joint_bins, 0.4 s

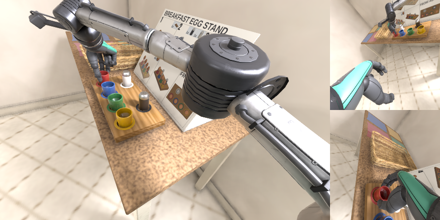R joints 122 -5 -94 40 68 -78 64, 747 34 860, -1 -1 -100, 96 -28 -1, 36, tips 15 18 124, 24 68 125, 6 69 125, -10 43 56, -22 42 51. L joints 137 104 -69 124 110 -92 7, 393 368 988, 1 -1 -100, -94 34 -1, 62, tips 15 -8 124, 24 -85 126, 6 -85 125, -10 -41 66, -22 -39 59. Torso joints 81. Base. Head -18 20. Camera 251 -29 1105, 70 -29 -65, -29 -95 11

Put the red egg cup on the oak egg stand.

127 129 128 130 127 129 130 56 128 128 128 128 128 128 128 128 128 128 128 128 128 128 128 128 128 128 128 128 128 128 166 128 128 128 128 128 128 128 128 128 128 128 128 128 128 128 128 128 128 128 128 128
